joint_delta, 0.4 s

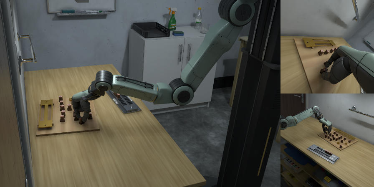R joints 5 24 84 -32 -82 50, 702 -149 45, 3 -5 -100, 54 -84 6, 9, tips 19 36 148, 21 76 150, 8 52 89, -13 48 79. Torso joints 623. Base. Camera 795 1110 774, -26 -86 -43, -96 26 4

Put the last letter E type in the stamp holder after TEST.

R499499501500500501491t500507500i501492500m500500500r500500500 B500500500
